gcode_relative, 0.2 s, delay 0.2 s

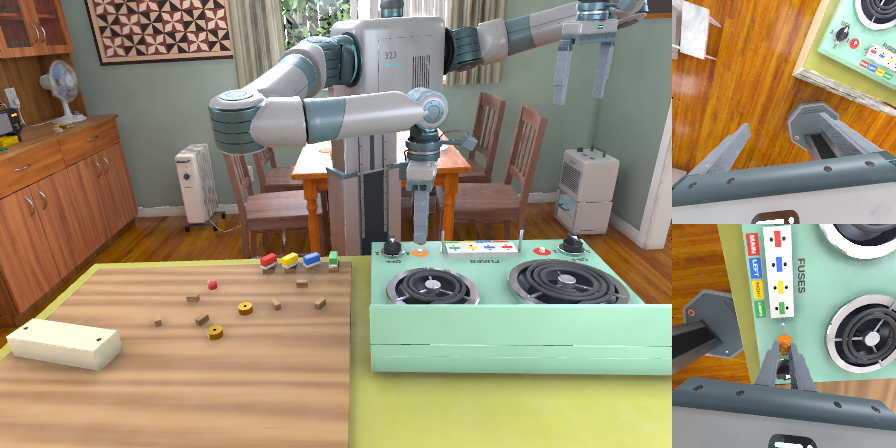R 493 -226 105, 0 -1 -100, 72 -69 0, 18. L 459 262 329, 0 0 -100, 0 -100 0, 128. Base. Camera 1165 -752 507, -82 40 -40, 46 89 -5

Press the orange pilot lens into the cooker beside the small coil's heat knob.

T1 G91 G1 X0.1 Y0.4 Z-7.8 A0.0 B0.0 C0.0 S0.0
